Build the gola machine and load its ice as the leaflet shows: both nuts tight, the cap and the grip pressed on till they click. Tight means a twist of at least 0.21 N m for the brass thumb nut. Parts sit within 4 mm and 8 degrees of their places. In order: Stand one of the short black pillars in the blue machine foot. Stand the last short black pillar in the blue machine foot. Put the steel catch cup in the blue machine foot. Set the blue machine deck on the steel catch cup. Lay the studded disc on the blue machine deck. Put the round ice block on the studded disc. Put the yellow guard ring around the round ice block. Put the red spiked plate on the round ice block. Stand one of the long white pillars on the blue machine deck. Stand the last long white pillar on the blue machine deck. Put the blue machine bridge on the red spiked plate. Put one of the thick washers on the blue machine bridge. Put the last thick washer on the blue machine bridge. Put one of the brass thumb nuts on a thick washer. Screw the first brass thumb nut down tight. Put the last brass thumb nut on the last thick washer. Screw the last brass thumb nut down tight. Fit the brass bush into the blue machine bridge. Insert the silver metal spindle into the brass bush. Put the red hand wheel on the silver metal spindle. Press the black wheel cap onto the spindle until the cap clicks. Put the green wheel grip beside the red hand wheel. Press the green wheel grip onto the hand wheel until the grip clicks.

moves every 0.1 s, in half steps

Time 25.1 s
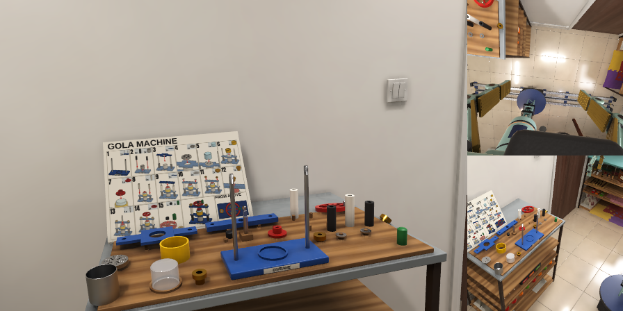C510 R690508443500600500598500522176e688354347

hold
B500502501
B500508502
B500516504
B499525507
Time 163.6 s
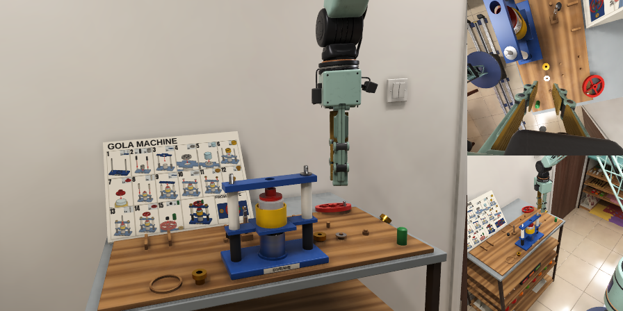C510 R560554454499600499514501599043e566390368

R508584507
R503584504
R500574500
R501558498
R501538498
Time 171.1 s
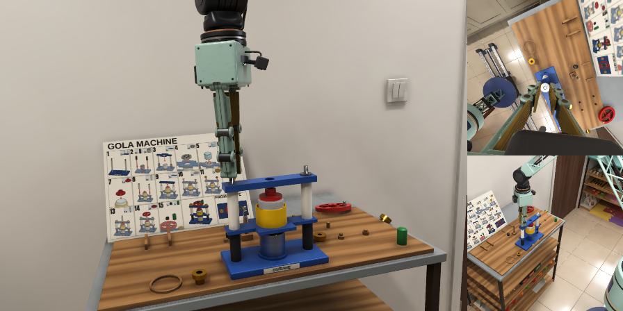C510 R495537425500600500527500596024e532375344

hold
R500502500
hold
hold
R500508500
R500516500
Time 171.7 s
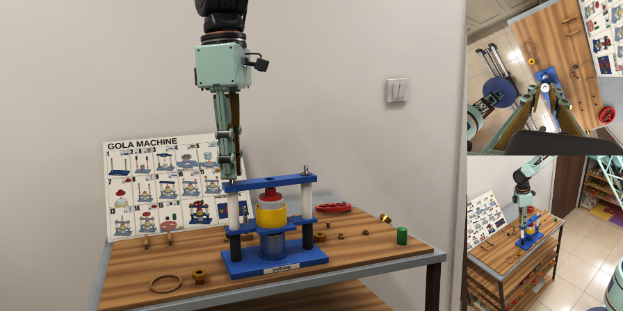C510 R495538425500600500527500596024e531376344

R499518502
R500512500
R500506500
hold
hold
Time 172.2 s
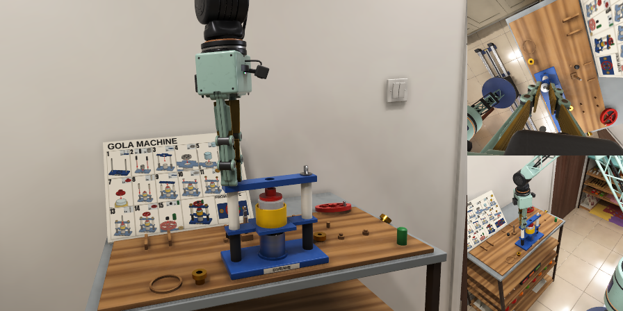C510 R495541426500600500527500596024e531377346

R500500500500500500511
hold
hold
hold
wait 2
R502486501500500500516
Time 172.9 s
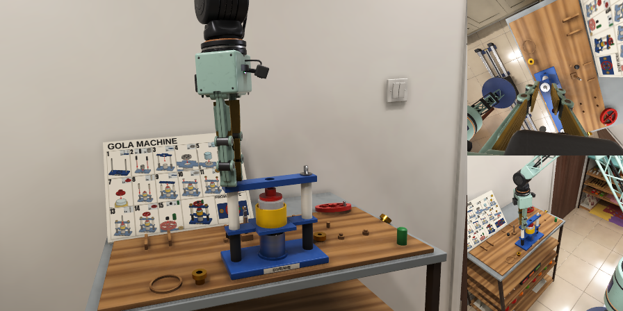C510 R495541426500600500527500596035e531377346

R504470502
R509456505500498500500
R518456510
R531462519498494499500
R543470526497490501500
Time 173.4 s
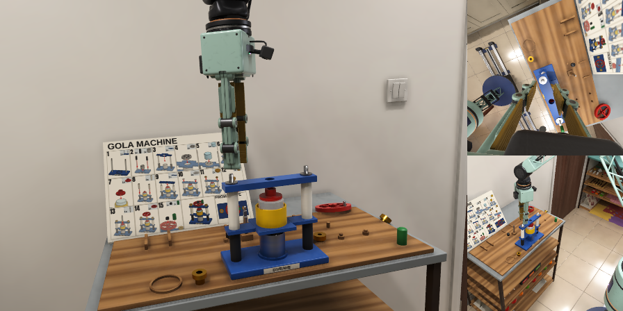C510 R498532427500600500526500597051e535373342

R558480536496484500500
R573488542496480498500
R585494549496476498500
R594498554496474498500
R591502554496474498500
